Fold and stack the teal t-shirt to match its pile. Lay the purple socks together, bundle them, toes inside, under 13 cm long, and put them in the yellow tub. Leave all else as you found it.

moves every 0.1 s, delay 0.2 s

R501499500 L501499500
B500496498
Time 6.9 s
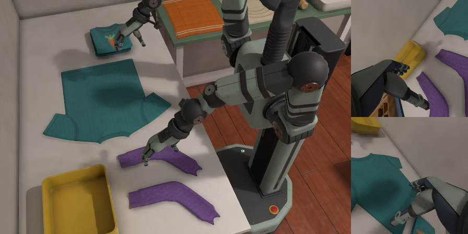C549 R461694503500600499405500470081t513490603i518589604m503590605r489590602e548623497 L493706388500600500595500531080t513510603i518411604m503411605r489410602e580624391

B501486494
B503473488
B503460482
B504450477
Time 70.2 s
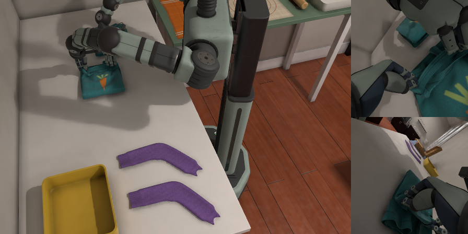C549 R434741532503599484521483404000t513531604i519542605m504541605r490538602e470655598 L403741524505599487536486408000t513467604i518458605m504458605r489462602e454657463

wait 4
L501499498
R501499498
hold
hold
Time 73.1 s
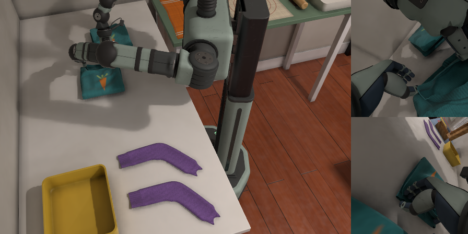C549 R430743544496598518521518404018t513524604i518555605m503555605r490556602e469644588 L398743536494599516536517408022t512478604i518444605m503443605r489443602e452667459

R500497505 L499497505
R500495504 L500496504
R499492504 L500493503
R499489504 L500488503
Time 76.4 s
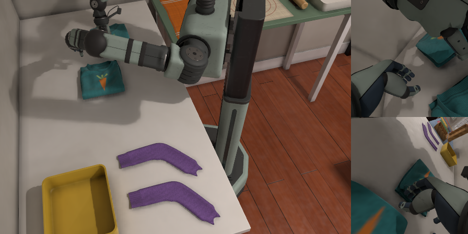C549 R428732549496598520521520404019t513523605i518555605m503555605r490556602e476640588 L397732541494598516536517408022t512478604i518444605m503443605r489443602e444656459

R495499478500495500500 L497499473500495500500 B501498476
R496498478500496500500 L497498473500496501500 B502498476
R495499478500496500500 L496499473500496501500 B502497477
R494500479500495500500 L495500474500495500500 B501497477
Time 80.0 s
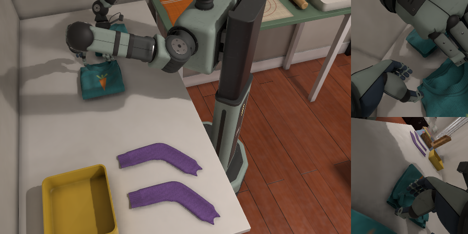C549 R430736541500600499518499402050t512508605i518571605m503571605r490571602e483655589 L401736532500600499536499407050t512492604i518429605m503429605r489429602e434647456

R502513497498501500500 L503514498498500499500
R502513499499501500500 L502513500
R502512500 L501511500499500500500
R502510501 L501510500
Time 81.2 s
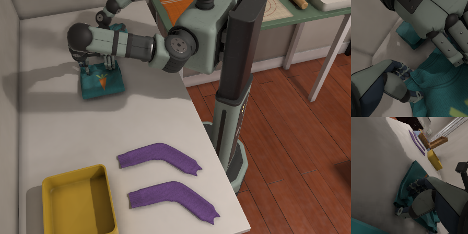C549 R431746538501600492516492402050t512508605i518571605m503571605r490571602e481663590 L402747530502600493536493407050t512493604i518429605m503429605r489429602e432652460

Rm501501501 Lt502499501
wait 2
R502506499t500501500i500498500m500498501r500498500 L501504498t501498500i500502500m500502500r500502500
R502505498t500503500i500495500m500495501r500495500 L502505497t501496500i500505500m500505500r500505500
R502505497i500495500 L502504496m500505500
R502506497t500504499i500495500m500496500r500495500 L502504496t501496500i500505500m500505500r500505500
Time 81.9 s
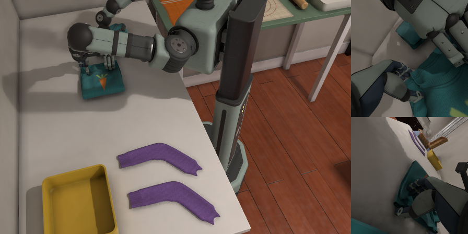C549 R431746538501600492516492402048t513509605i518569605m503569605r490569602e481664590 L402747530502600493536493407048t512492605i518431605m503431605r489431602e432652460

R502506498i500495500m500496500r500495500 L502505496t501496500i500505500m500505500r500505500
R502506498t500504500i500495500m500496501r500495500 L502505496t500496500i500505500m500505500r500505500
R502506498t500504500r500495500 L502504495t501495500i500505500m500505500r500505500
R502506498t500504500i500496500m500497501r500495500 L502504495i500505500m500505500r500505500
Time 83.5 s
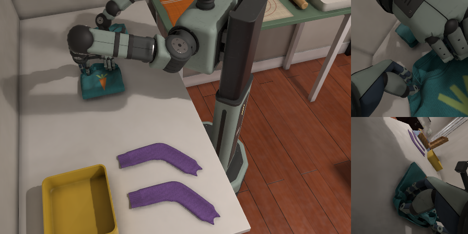C549 R432746533500600493516493402018t512519605i518549605m504550604r490547603e480663587 L404747526502600494536493407010t512477605i518454607m503455606r489456603e433651456

Rm500496501r500494499 Lt502487497i499509497m501504497
Rt501506499i500499499m500501500r500499500 Lt504471489i498518492m501508494
Rt502522494i500490496m500497498 Lt506459479i497525486m501511492
Rt504537486i499482492m500493496 Lt507457476i496526485m501513492
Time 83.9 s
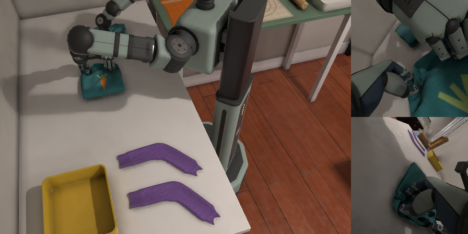C549 R432746532500600493516493402018t512517605i517547605m503547605r489540602e480663587 L404747525502600494536493407005t512476604i518457606m503458606r489461602e433651456

Rt506543478i498477488m501489495
hold
Ri498479489r500499500 Lt507459476i496527484m500515492
Rt506535480m499489496
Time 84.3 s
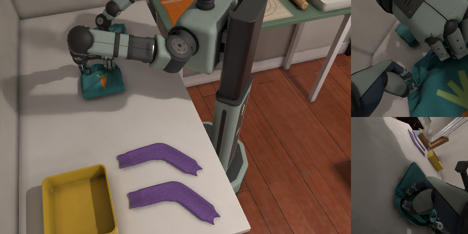C549 R432746532500600493516493402003t512528603i517543604m505546603r489542602e480663587 L404747525502600494536493407003t511473604i518457606m504457606r489460603e433651456

R502506500500500499500t506536479i498478488r500498500 Lt507458476
R502505500t506537478i497477488m500488495r500497500 L501504498
R502504500t507538478i497476488 L501502498m501516491
R502499500t507539477i497476487m503489495 L501498497t507458475
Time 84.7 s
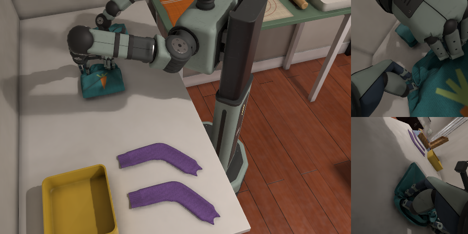C549 R432746532500600492516493402002t512528603i518542604m501543603r489541602e480663587 L404747525502600494536493407003t511473604i518457606m504457606r489459603e433651456

R502494499t507540477i497476486m503489495 L501492497
R502488498t507541476m502487494 L501486497
R503482498 L502482498e504493493
R503480499i496475485 L503480498e504493493
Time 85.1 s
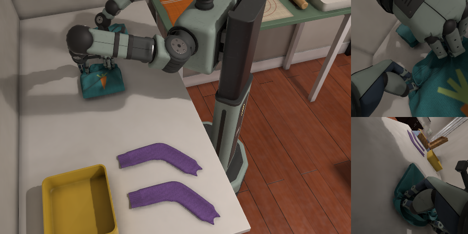C549 R432743532501600493516493402001t511528604i518541605m504543605r489539602e480661587 L404744524503600493536493407002t511473604i518458606m502457607r489459603e434649454

R502480500m500486493 L503480499t508458475
R502480500 L502480500
R502481500t507541476 L501480501
R502481500t507541475m501486492 L502480501
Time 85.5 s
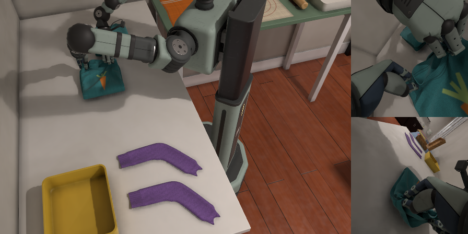C549 R432735531501600493516493402001t511528604i518541605m504543605r489538602e482657588 L404736524503600494536493407002t511473604i518458606m502457607r489459603e436646451

R503480501i496475484 L502481500
R503482501t507542474m501485492 L502482500
R503484501 L502483500
R502488500 L502487501
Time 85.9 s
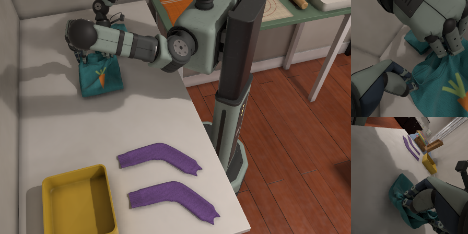C549 R433727532501600493516493402001t511529604i518541605m503543605r489538602e484651589 L405728524503600494536493407002t511473604i518458606m502457607r489459603e438641450

R502492500 L502492501
R502496500i496474484 L502496500
L501498500
R501499501
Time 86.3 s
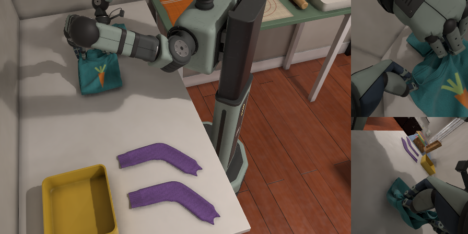C549 R433723532501600493516493402001t511529604i518541605m504543606r489538602e485648589 L405723524503600494536493407002t511473604i518458606m502457607r489459603e440639449

hold
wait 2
L502499501
R503500501 L502499502
R503500502
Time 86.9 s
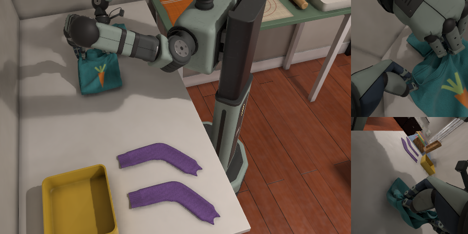C549 R433723532501600493516493402001t511529604i518541605m504543606r489538602e485648589 L405723524503600494536493407002t511473604i518458606m502457607r489459603e440638449

hold
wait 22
Rm501484491
hold
hold
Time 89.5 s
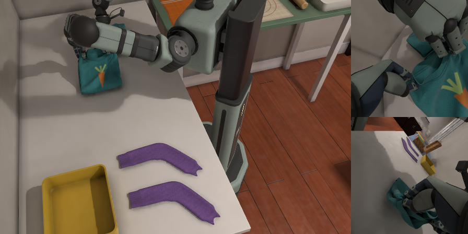C549 R433723532501600493516493402000t511529604i518541605m504544606r489538602e485648590 L405723524503600494536493407002t511473604i518458606m502457607r489459603e440638449

Li496527483
hold
R502499500
R502498500 L502498500
R501496500 L502497500
R501495501 L502495500
R502493501 L502492501500500501500
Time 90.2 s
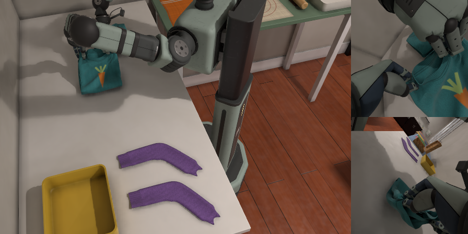C549 R433722532501600493516493402000t510530604i518541605m502544607r489538602e485648590 L405723524503600494536493407002t511473604i518458606m502457607r489459603e440638449

R502490501 L502490501
R502488501501500500500 L502488501
R502487501 L502486502501500500500
R503485502e503496502 L502485503
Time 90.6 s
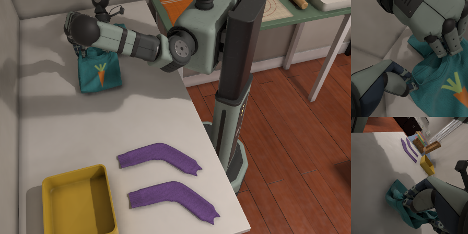C549 R433720532501600493516493402000t510530604i518541605m502544607r489538602e486646590 L405720524502600494536493407002t511473604i518458606m502457607r489459603e441637449

R503483503501500500500e504495503 L503483503
R503482504 L503481505501500501500
R504481505501500501500 L504481506
R504480505501500501500 L505480507
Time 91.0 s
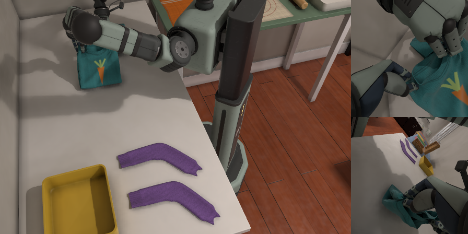C549 R434713533501600495516494401000t510530604i518541605m502544607r489538602e488643591 L406714525502600495536494407002t511473604i518458606m502457607r489459603e443634448

R505480506501500500500 L505480508501500500500
R506480508 L506480509
R507480511 L508480510e503494505
R509479513 L509479513
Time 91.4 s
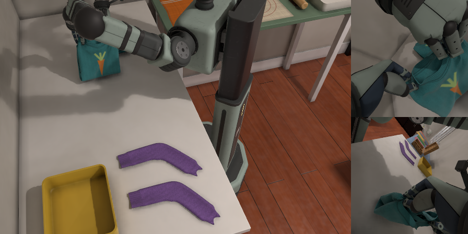C549 R435705535500600496516496401000t510530604i518541605m502544607r489538602e491638591 L407706528501600496536496407002t511473604i518458606m502457607r489459603e445631449

R511480515 L510480515
R511483518 L511482517
R511486519 L512485518
R511490519 L511490519
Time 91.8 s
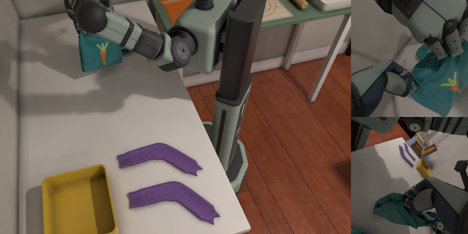C549 R438697541500600496516496401000t510530604i518541605m502544607r489538602e496633595 L410697534501600497536496407002t511473604i518458606m502457607r489459603e447627452

R511495518 L510495519
R510498518 L510498518
R509500517 L509499517
R508500516 L508500516
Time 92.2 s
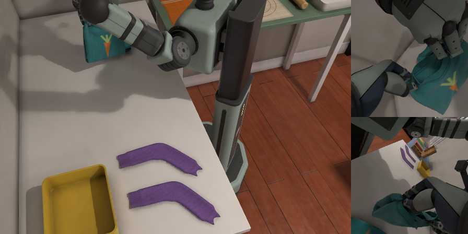C549 R442692549500600496516496401000t510530604i518541605m502544607r489538602e502630600 L414693542501600497536496407002t511473604i518458606m502457607r489459603e449624458

R507500515 L508500515
R507500514 L507500514
R506500512 L506500512
R505501510 L505500510
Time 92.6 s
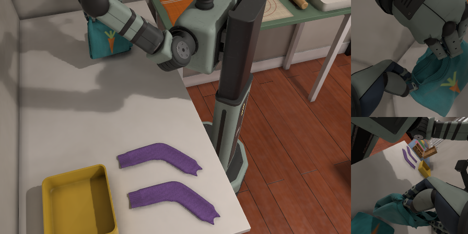C549 R445693556501600496516496401000t510530604i518541605m502544607r489538602e506629603 L417693549501600497536496407002t511473604i518458606m502457607r489459603e449623464

R504500508 L504500508
R503500506 L504500506
R503500503 L503500504
R502500501
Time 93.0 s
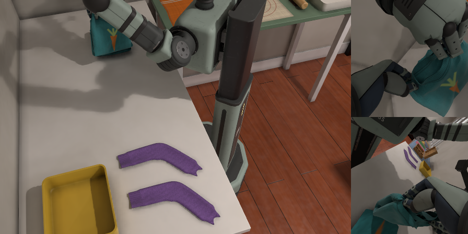C549 R447693562501600496516496401000t510530604i518541605m502544607r489538602e508629606 L419693554501600497536496407002t511473604i518458606m502457607r489459603e449623469

hold
R501499500
hold
hold
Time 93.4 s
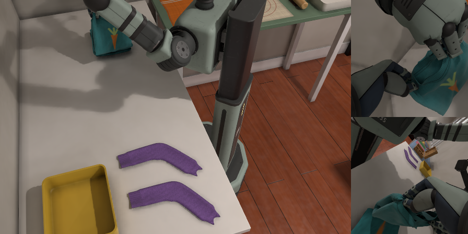C549 R447693562501600496516496401000t510530604i518541605m502544607r489538602e509629606 L419694555501600497536496407002t511473604i518458606m502457607r489459603e449623469

hold
hold
R501499499
R501499498
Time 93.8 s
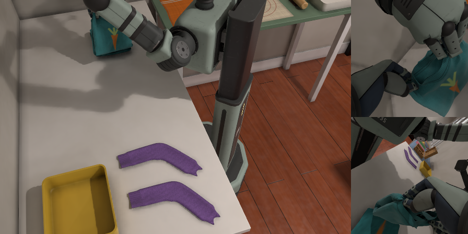C549 R447693562501600496516496401000t510530604i518541605m502544607r489538602e509629606 L419694555501600497536496407002t511473604i518458606m502457607r489459603e449623469

L501499499
hold
hold
R501500500
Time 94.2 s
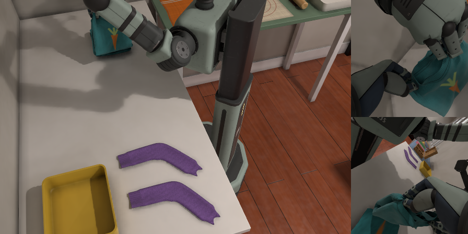C549 R447693562501600496516496401000t510530604i518541605m502544607r489538602e509629606 L419694555501600497536496407002t511473604i518458606m502457607r489459603e449623469

hold
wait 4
L501500500
R502500500 L501501501
R502502500 L501501503
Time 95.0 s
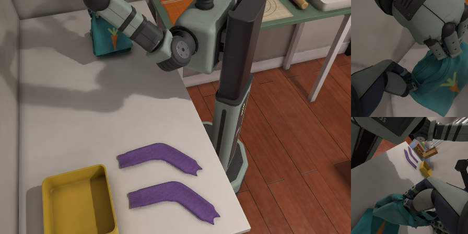C549 R447693562501600496516496401000t510530604i518541605m502544607r489538602e509629606 L419694555501600497536496407002t511473604i518458606m502457607r489459603e449623469

R502503501 L502502505
R503504502 L502503506
R503504503499500500500 L502504507499500500500
R503505504 L502505509
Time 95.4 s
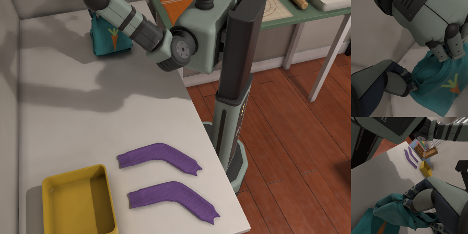C549 R447695563501600496516496401000t510530604i518541605m502544607r489538602e509629606 L419695557501600497536496407002t511473604i518458606m502457607r489459603e448623472

R502507506 L501507511
R501507508 L499507512
R499507509499500500500 L498508513499500499500
R497507511 L496508514
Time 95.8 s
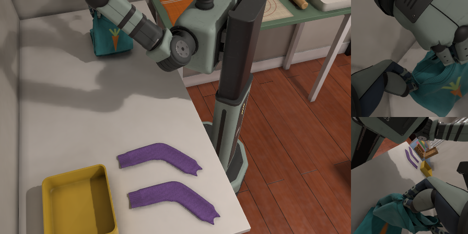C549 R448697565501600495516495401000t510530604i518541605m502544607r489538602e509630608 L419698562501600496536495407002t511473604i518458606m502457607r489459603e448625477

R496507515 L496508515
R495506517 L496507514
R495506518 L496507514
R495507518 L496508514
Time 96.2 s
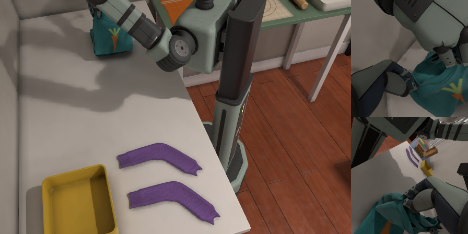C549 R446700571501600494516494401000t510530604i518541605m502544607r489538602e508632608 L417701568502600495536494407002t511473604i518458606m502457607r489459603e447627483

R495508517 L496509513
R495509516 L496509513
R496510515 L496510512
R496511514 L496511512
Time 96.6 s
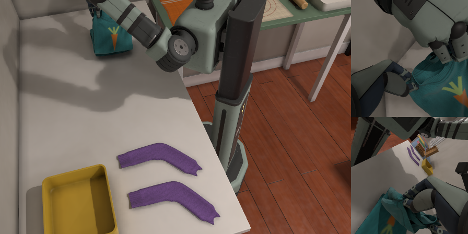C549 R443704580501600494516494401000t510530604i518541605m502544607r489538602e505635609 L414706575502600495535494407002t511473604i518458606m502457607r489459603e446632491

R495511513t509540475 L496512511
R495513513 L496513511
R495514512 L495513510501499500500
R496515512 L496514510
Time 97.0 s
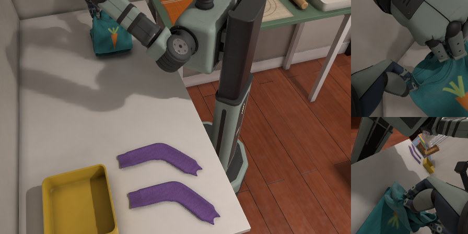C549 R440710586501600494516494401000t510530604i518541605m502544607r489538602e502639609 L412711580502600495535494407002t511473604i518458606m502457607r489459603e445637498

R496515512 L496514510
R496514511 L496515509
R496515510 L496515508
R497516509501500500500 L496516508
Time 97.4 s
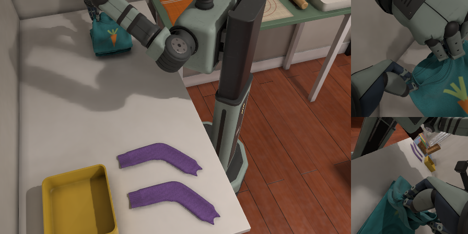C549 R438717592501600494516494401000t510530604i518541605m502544607r489538602e499645609 L410718585502600495536495407002t511473604i518458606m502457607r489459603e445643503

R497516509 L496516508
R497517509 L497517508
R497517508 L497517507
R497517506 L497517506
